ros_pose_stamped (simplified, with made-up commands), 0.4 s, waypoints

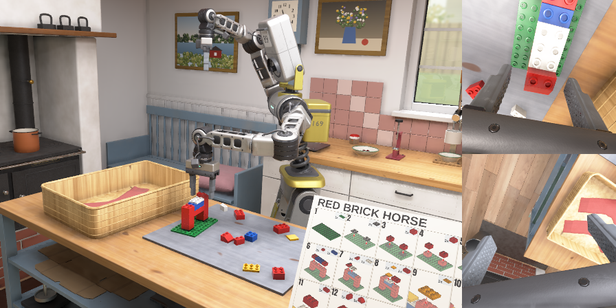R 399 -63 536, 0 0 -100, 0 100 0, 110. L 403 374 116, 0 0 -100, 87 -50 0, 64. Base. Camera 393 1793 618, -6 -97 -24, -100 5 3
right_pose: {position: {x: 0.3987, y: -0.0633, z: 0.5362}, orientation: {x: 0.000, y: 1.000, z: 0.001, w: 0.000}}
right_gripper: {position: 0.1100}
left_pose: {position: {x: 0.4034, y: 0.3735, z: 0.1159}, orientation: {x: -0.866, y: -0.499, z: 0.001, w: 0.001}}
left_gripper: {position: 0.0643}
base: {forward: 0.0000, left: 0.0000, turn_left: 0.000}

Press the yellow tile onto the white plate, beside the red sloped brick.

right_pose: {position: {x: 0.3986, y: -0.0634, z: 0.5362}, orientation: {x: 0.000, y: 1.000, z: 0.001, w: 0.001}}
left_pose: {position: {x: 0.3792, y: 0.3833, z: 0.1544}, orientation: {x: -0.850, y: -0.527, z: 0.000, w: 0.001}}
base: {forward: -0.0002, left: -0.0001, turn_left: 0.000}
